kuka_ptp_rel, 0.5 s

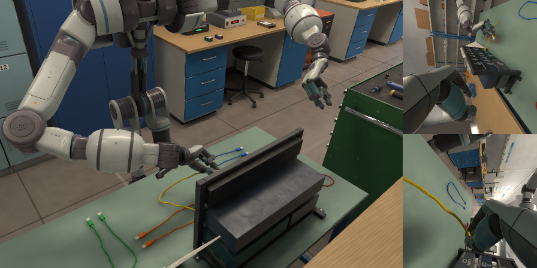R joints 47 50 -70 110 108 -35 -128, 513 -4 884, 54 58 -61, -71 71 5, 0, tips 21 44 153, 24 72 155, 9 56 79. L joints 122 81 -129 108 -39 23 60, 666 400 1123, 76 -4 -64, 0 100 -6, 12, tips 22 -35 153, 23 -81 155, 9 -54 93. Torso joints 564. Base. Camera 1205 -675 1710, -63 54 -57, 63 78 4

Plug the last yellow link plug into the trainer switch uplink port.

R: PTP_REL {A1 -1.64, A2 9.53, A3 1.48, A4 8.10, A5 -32.95, A6 15.61, A7 43.38}
R: SET_thumb({thumb_x 0.7, thumb_y 0.2, thumb_z -0.2})
R: SET_index({index_x 0.6, index_y -0.4, index_z 0.2})
L: PTP_REL {A1 -0.15, A2 -0.06, A3 -0.04, A4 -0.04, A5 0.11, A6 -0.05, A7 -0.11}
L: GRIP(12.9)
